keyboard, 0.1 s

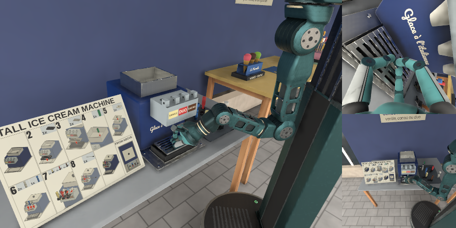R 47 516 754, -52 59 62, 47 -40 78, 10, tips 0 -19 151, 0 0 148, -18 10 152. Base. Camera 1312, 2 47 88, 100 -5 0

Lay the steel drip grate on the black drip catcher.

> a1 w1 x10
